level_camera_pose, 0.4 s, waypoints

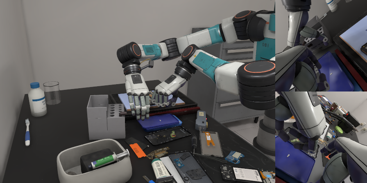R 14 371 796, 0 100 0, 29 0 -96, 82, tips 15 -1 122, 21 96 121, 4 97 123, -12 97 120, -28 95 102. L 100 374 823, 0 100 0, 94 0 34, 1, tips 18 -33 104, 18 -62 105, 6 -37 87, -9 -32 78, -18 -32 70. Camera 1198, 0 35 94, 100 0 0
R503593449500600500529500404082t500500500i500500500m500500500r500500500l500500500 L525594456500600500594500534001t500500500i500500500m500500500r500500500l500500500

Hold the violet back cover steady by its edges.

R504605449500600501530501405082i500499500r500501500 L522606455500600500595500533001m499500500l501500500
